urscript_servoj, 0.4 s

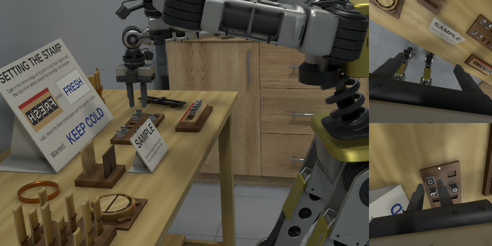R joints 51 57 -51 67 -110 87 -70, 483 -464 838, 0 0 -100, -96 29 0, 29. L joints 103 1 -87 83 -77 95 -98, 397 -74 1058, 0 0 -100, 0 -100 0, 110. Torso joints 414. Base. Camera 384 1370 1427, -2 -94 -34, -100 4 -6
servoj([0.8950, 0.9928, -0.8829, 1.1677, -1.9279, 1.5169, -1.2156]) # right
rq_move(187) # right
servoj([1.8042, 0.0184, -1.5184, 1.4409, -1.3463, 1.6553, -1.7022]) # left
rq_move(0) # left
set_torso([0.414])
set_base([0.000, 0.000, 0.0000])

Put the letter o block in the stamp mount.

servoj([0.8701, 0.9726, -0.8934, 1.1313, -1.9366, 1.4700, -1.2298]) # right
